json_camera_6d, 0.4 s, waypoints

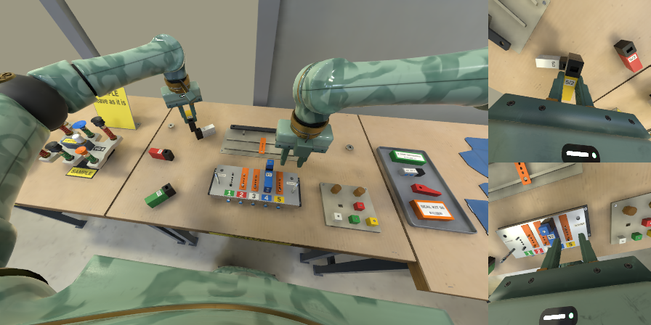R 127 -3 437, 0 57 82, 99 12 -8, 34. L -197 -161 594, -1 57 82, -93 30 -22, 21. Base. Camera 496, 0 -58 -82
{"right": {"position": [0.127, -0.003, 0.437], "rotation": [0.149, -0.812, 0.564, 0.989, 0.123, -0.084], "gripper": 0.034}, "left": {"position": [-0.197, -0.161, 0.594], "rotation": [0.373, 0.766, -0.523, -0.928, 0.301, -0.221], "gripper": 0.021}, "base": [0.000, 0.000, 0.000]}

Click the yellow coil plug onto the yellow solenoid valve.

{"right": {"position": [0.186, 0.026, 0.423], "rotation": [0.161, -0.805, 0.571, 0.987, 0.133, -0.091], "gripper": 0.034}, "left": {"position": [-0.121, -0.129, 0.543], "rotation": [0.855, 0.429, -0.291, -0.518, 0.699, -0.493], "gripper": 0.000}, "base": [0.000, 0.000, 0.000]}
